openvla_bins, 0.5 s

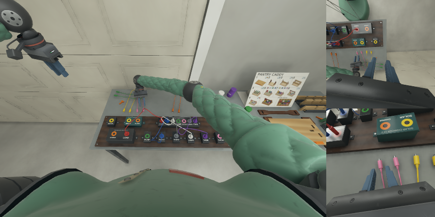R -180 -33 968, 10 96 26, -99 13 -9, 27. L -461 -161 505, 0 58 82, -96 -23 16, 27. Base. Head 0 54. Camera 817, 1 -58 -81

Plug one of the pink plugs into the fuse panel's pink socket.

132 152 133 128 129 129 64 128 128 128 128 128 128 61 128 128 128 128 128
